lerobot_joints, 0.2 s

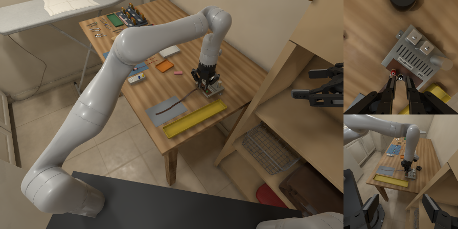R joints 21 -24 37 117 -36 64 81, 369 -267 362, 50 60 -62, 79 -61 5, 85. L joints 23 66 -42 36 38 86 143, 628 -43 57, 0 0 -100, -16 -99 1, 20. Camera 14 12 674, 56 9 -83, 16 -99 0
{"right_j1.pos": 20.7, "right_j2.pos": -23.9, "right_j3.pos": 36.8, "right_j4.pos": 117.0, "right_j5.pos": -36.4, "right_j6.pos": 63.5, "right_j7.pos": 81.4, "right_grip.pos": 100, "left_j1.pos": 22.9, "left_j2.pos": 65.9, "left_j3.pos": -42.4, "left_j4.pos": 35.6, "left_j5.pos": 37.8, "left_j6.pos": 86.4, "left_j7.pos": 143.5, "left_grip.pos": 24}

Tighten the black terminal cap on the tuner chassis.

{"right_j1.pos": 20.7, "right_j2.pos": -23.9, "right_j3.pos": 36.8, "right_j4.pos": 117.0, "right_j5.pos": -36.4, "right_j6.pos": 63.5, "right_j7.pos": 81.4, "right_grip.pos": 100, "left_j1.pos": 22.9, "left_j2.pos": 65.9, "left_j3.pos": -42.4, "left_j4.pos": 35.5, "left_j5.pos": 37.8, "left_j6.pos": 86.5, "left_j7.pos": 143.5, "left_grip.pos": 28}
